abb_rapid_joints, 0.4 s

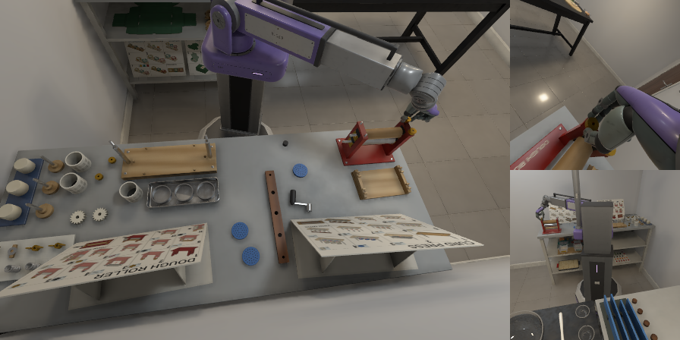R joints -65 94 187 32 -75 -61, 262 688 1037, 0 -1 -100, -54 84 -1, 17, tips 16 31 122, 23 62 122, 6 63 122, -8 31 75, -17 32 67. Torso joints 696. Base. Camera 903 176 1705, -44 -1 -90, -16 98 7
MoveAbsJ [-64.8,93.7,186.6,31.7,-74.6,-61.3], vmax, fine, tool0;
g_MoveTo 16.8;
Set_thumb [16.4,30.7,121.5];
Set_index [23.1,62.1,122.2];
Set_middle [6.4,62.9,122.0];
Set_ring [-8.2,30.5,75.0];
Set_little [-17.5,31.6,66.9];
Set_torso [696.2];
Set_base [0.0,0.0,0.0];

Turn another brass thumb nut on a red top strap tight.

MoveAbsJ [-71.2,94.0,134.1,2.1,-57.6,-3.7], vmax, fine, tool0;
g_MoveTo 1.2;
Set_thumb [19.4,61.7,107.5];
Set_index [21.2,49.1,118.2];
Set_middle [5.4,47.9,116.0];
Set_ring [-8.1,28.9,69.1];
Set_little [-15.9,31.0,60.5];
Set_base [0.0,0.1,0.0];
